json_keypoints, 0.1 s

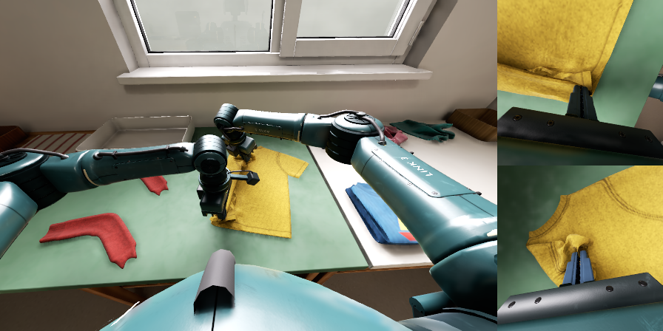R 591 -68 27, 26 -26 -93, -71 -71 0, 4. L 367 27 24, -1 0 -100, -97 25 1, 2. Base. Head -8 43. Camera 111 -12 436, 73 -10 -68, -14 -99 0
{"right": {"points": [559.4, -36.4, 138.8, 599.5, -59.5, 27.4, 582.7, -76.2, 27.4]}, "left": {"points": [368.1, 27.1, 143.6, 356.0, 30.2, 23.7, 377.6, 24.5, 23.5]}, "base": [0.0, 0.0, 0.000], "head": [-0.140, 0.749]}

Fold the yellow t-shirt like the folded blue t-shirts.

{"right": {"points": [559.3, -37.3, 135.3, 599.9, -59.8, 24.0, 582.0, -77.6, 23.9]}, "left": {"points": [368.5, 27.0, 140.8, 355.1, 30.5, 20.9, 379.3, 24.2, 20.7]}, "base": [0.0, -0.1, 0.000]}
